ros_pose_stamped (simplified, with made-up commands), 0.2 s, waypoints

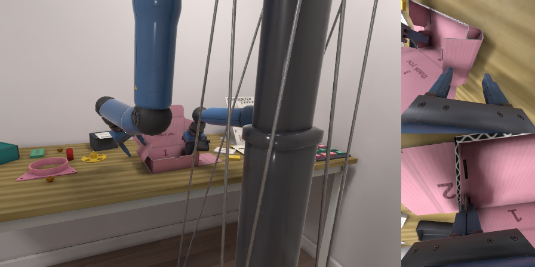R 496 -101 814, 44 1 -90, -1 100 0, 6. L 478 163 881, 25 -50 -83, -3 85 -52, 64. Base. Camera -452 419 1194, 82 -51 -25, -52 -86 3
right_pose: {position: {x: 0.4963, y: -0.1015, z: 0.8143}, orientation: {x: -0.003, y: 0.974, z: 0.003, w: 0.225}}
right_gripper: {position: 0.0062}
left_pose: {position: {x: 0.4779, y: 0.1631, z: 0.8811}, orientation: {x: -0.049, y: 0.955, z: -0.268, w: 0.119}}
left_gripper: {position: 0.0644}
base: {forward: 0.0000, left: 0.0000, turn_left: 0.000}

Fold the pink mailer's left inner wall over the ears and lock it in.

right_pose: {position: {x: 0.4959, y: -0.1014, z: 0.8104}, orientation: {x: -0.004, y: 0.975, z: 0.004, w: 0.221}}
right_gripper: {position: 0.0000}
left_pose: {position: {x: 0.4789, y: 0.1356, z: 0.8748}, orientation: {x: -0.062, y: 0.933, z: -0.330, w: 0.130}}
base: {forward: 0.0001, left: 0.0000, turn_left: 0.000}
